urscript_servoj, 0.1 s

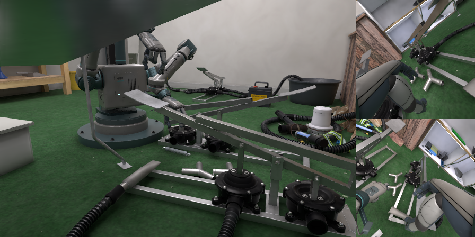R joints 160 -10 7 68 34 -77 7, 578 -50 443, -18 -9 -98, 90 39 -20, 60, tips 15 10 122, 24 85 122, 7 85 123, -9 31 78, -18 32 70. L joints 130 23 48 114 43 77 -82, 565 58 193, 21 -2 -98, -91 -37 -19, 60, tips 15 -10 122, 24 -85 123, 6 -85 123, -9 -31 79, -18 -32 70. Torso joints 10. Camera 1438 -479 495, -82 51 -26, 53 85 0
servoj([2.7975, -0.1804, 0.1305, 1.1945, 0.5962, -1.3479, 0.1300]) # right
rq_move(90) # right
set_thumb([0.015, 0.010, 0.122]) # right
set_index([0.024, 0.085, 0.122]) # right
set_middle([0.007, 0.085, 0.123]) # right
set_ring([-0.009, 0.031, 0.078]) # right
set_little([-0.018, 0.032, 0.070]) # right
servoj([2.2757, 0.4003, 0.8437, 1.9916, 0.7461, 1.3455, -1.4310]) # left
rq_move(90) # left
set_thumb([0.015, -0.010, 0.122]) # left
set_index([0.024, -0.085, 0.123]) # left
set_middle([0.006, -0.085, 0.123]) # left
set_ring([-0.009, -0.031, 0.079]) # left
set_little([-0.018, -0.032, 0.070]) # left
set_torso([0.010])

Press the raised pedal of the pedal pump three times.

halt
